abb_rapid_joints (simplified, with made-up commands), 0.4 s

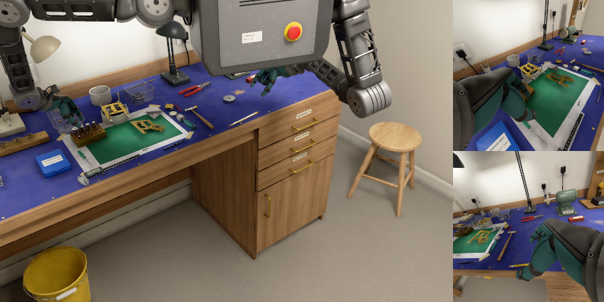R joints -26 14 3 119 59 -58 -1, 361 -144 152, -11 70 -71, 99 15 0, 49, tips 15 3 125, 15 90 126, 6 44 74, -10 40 66. L joints -21 103 -42 92 25 35 82, 330 523 156, -7 -44 -89, -99 16 0, 20, tips 15 -22 125, 15 -71 125, 6 -43 74, -10 -40 66. Torso joints 695. Base. Camera -977 360 857, 79 -22 -57, -28 -96 -3
T_ROB_R: MoveAbsJ [-26.3,13.5,2.6,119.4,58.9,-58.2,-1.1], v10, fine, tool0;
T_ROB_R: g_MoveTo 48.9;
T_ROB_R: Set_thumb [14.6,3.0,124.7];
T_ROB_R: Set_index [14.7,90.1,125.7];
T_ROB_R: Set_middle [6.0,43.6,74.5];
T_ROB_R: Set_ring [-10.1,40.1,66.2];
T_ROB_L: MoveAbsJ [-21.2,102.8,-41.9,92.0,24.7,34.6,82.2], v10, fine, tool0;
T_ROB_L: g_MoveTo 20.1;
T_ROB_L: Set_thumb [14.6,-22.1,124.7];
T_ROB_L: Set_index [15.0,-71.0,125.3];
T_ROB_L: Set_middle [6.2,-43.4,74.1];
T_ROB_L: Set_ring [-10.0,-40.4,66.2];
Set_torso [695.0];
Set_base [0.0,0.0,0.0];

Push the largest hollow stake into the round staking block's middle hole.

T_ROB_R: MoveAbsJ [-19.4,13.6,1.6,112.8,59.1,-58.7,-1.3], v100, fine, tool0;
T_ROB_R: g_MoveTo 48.8;
T_ROB_R: Set_thumb [14.4,3.2,124.9];
T_ROB_R: Set_index [14.7,90.3,125.7];
T_ROB_R: Set_middle [6.0,43.6,74.6];
T_ROB_R: Set_ring [-10.1,40.1,65.6];
T_ROB_L: MoveAbsJ [-18.4,96.4,-38.8,86.9,10.4,34.3,92.7], v80, fine, tool0;
T_ROB_L: g_MoveTo 19.9;
T_ROB_L: Set_thumb [14.5,-22.5,124.5];
T_ROB_L: Set_index [14.8,-71.2,125.3];
T_ROB_L: Set_middle [6.1,-43.4,74.2];
T_ROB_L: Set_ring [-10.0,-40.4,66.3];
Set_base [-0.1,-0.1,0.0];
